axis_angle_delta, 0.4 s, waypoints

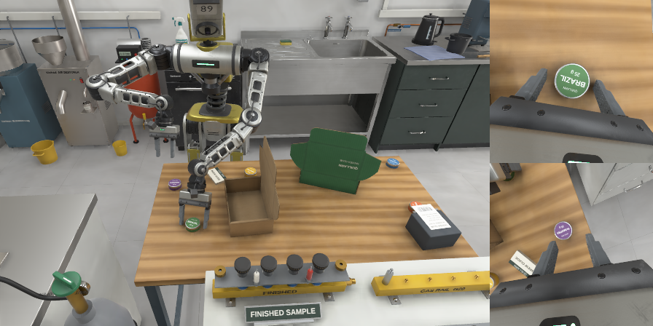R 397 -127 152, 36 0 -93, 0 -100 0, 50. L 633 36 17, 51 -4 -86, -8 -100 0, 81. Base. Camera 1372 308 883, -79 -9 -61, -11 99 1

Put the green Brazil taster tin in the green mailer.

right position: 0.0 0.0 0.0
left position: -0.1 0.0 0.7; gripper: 5.0
base: 0.0 0.0 0.0
